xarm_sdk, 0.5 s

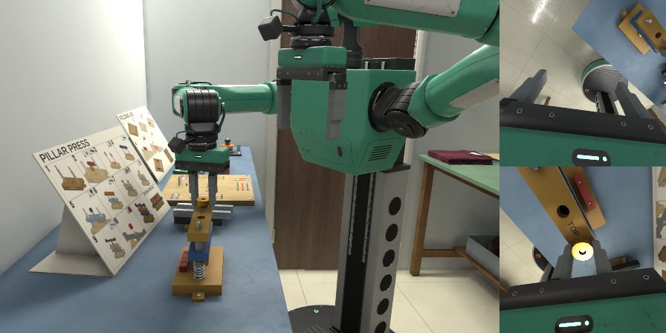R 594 105 150, -2 -1 -100, 68 -74 -1, 31. L 538 375 348, 0 0 -100, 0 -100 0, 110. Base. Camera 941 837 431, -52 -82 -24, -84 54 2
right.set_servo_cartesian([593.6, 104.7, 150.2, -179.4, 1.3, 42.5])
right.set_gripper_position(237)
left.set_servo_cartesian([538.0, 375.0, 348.2, 179.9, 0.1, 0.0])
left.set_gripper_position(850)
base.move(0.0, 0.0, 0.0)

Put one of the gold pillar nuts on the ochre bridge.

right.set_servo_cartesian([595.2, 105.8, 150.1, -180.7, 0.7, -17.7])
right.set_gripper_position(0)
left.set_servo_cartesian([538.6, 375.2, 347.9, 179.9, 0.1, 0.0])
base.move(0.1, -0.1, 0.0)
